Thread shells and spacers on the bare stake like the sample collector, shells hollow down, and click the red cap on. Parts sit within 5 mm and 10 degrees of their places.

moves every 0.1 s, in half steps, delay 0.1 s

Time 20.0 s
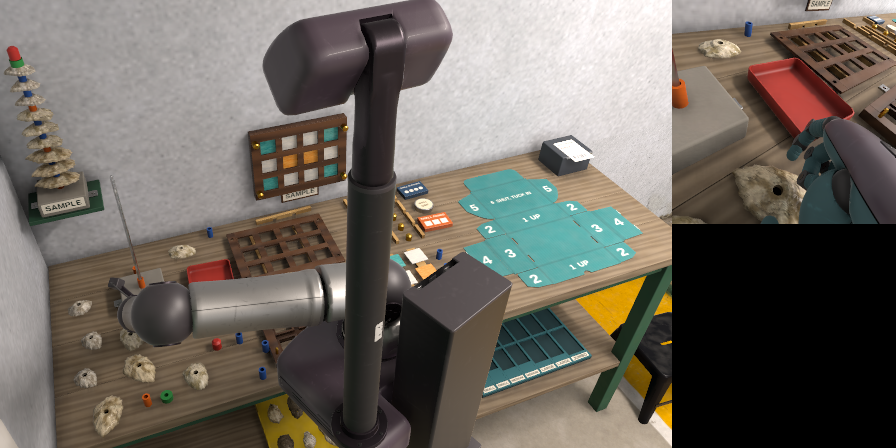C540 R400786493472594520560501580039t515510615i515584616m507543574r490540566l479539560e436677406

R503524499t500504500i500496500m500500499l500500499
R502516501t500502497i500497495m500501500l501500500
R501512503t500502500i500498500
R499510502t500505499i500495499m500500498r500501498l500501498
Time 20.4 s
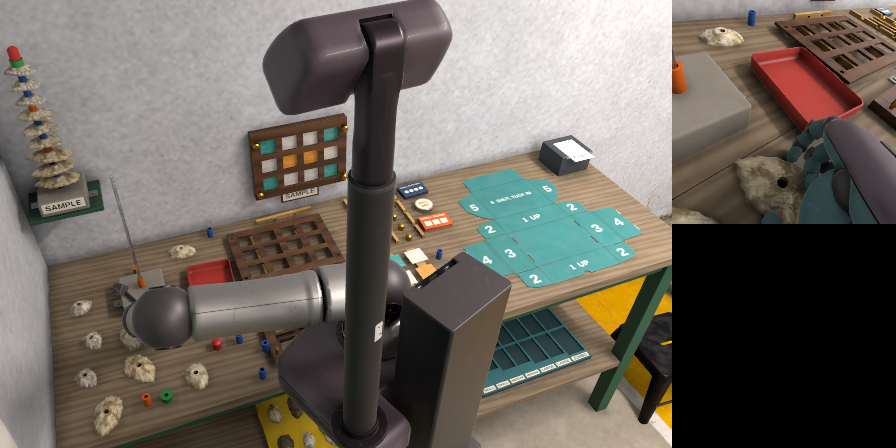C540 R400789493471594519560503580034t515513613i515580613m507544574r490540566l479539560e436680406

R499508502t500509498i501493499m500500497r500500497l500500497
R500510500t500504498i501497499m500500497
R500510500m500500497r500500497l500500498
Rt499504499i500496500m500500497l500501498
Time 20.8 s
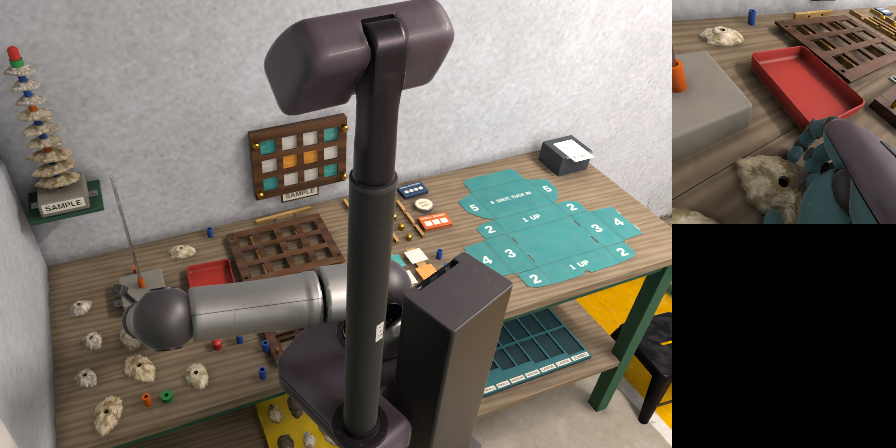C540 R400789493471594519560502580033t516514612i516579612m507544571r490540562l479539557e436680407

Rt499506499i500495500m500500497r500501498
Rt499507498i500494499r500501498l500501498
Rt500508498i501493499m500500498
hold
Rt500510498i501491499m500500498r500501498l500500499
hold
R501502498t500512498i501490498m500501498l500501499
R501484498501496498500
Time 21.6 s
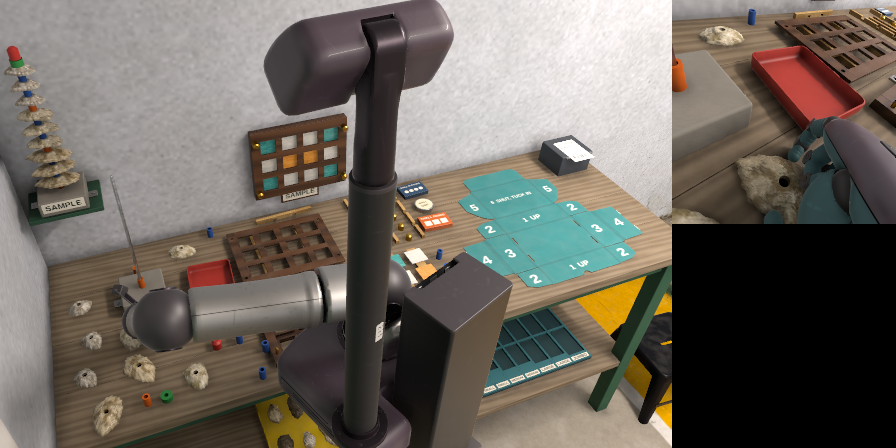C540 R400790493471594519560502580034t516513611i515580611m507544566r490542558l478541553e436681407

R503458499504492497500t500513498i501488498m500501498r499501498l501501499
R504418500504482497500
R509384500503472499500
R512364499500464500500i502487497m500500499l500500499
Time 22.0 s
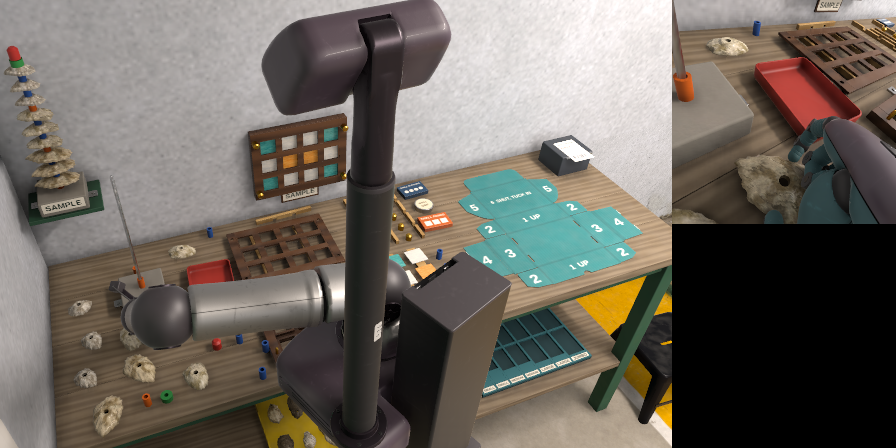C540 R400781493471594518554500584034t515514611i515580612m507545564r490543557l478542552e438673404

R513356500500460500500
R513352500500458500500
R513352500500458500500
R513350504500458500500
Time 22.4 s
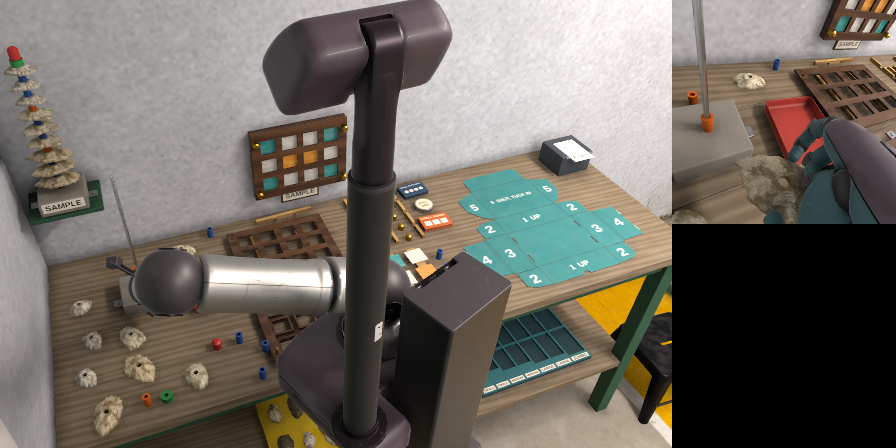C540 R401758493468594512534500594034t515514611i515580612m507545563r489543556l478542551e445652404

R512350508500458500500
R508350511500458500500
R504352513500458500500
R499352520500458500500e607376573
